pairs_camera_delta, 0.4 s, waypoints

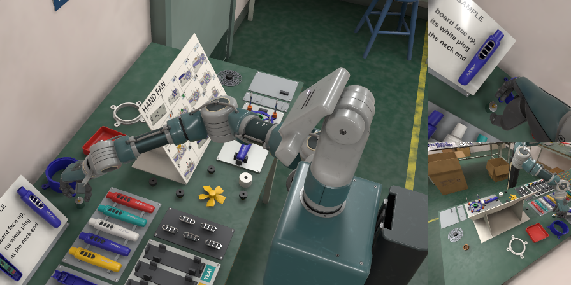R -395 154 1444, -5 70 71, -94 -28 21, 36, tips 15 21 125, 24 72 126, 6 72 125, -10 40 66, -22 39 59. Base. Camera 1963, 5 -69 -72

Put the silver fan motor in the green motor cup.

position x=-1 y=+15 z=+15 rotation rx=+0.1 ry=+0.0 rz=+0.1 grip=-1 thumb thumb_x=+0 thumb_y=+1 thumb_z=-1 index index_x=+0 index_y=+0 index_z=+0 middle middle_x=+0 middle_y=+0 middle_z=+0 ring ring_x=+0 ring_y=+0 ring_z=+0 little little_x=+0 little_y=+0 little_z=-1 | base forward=+0 left=+0 turn_left=+0.0
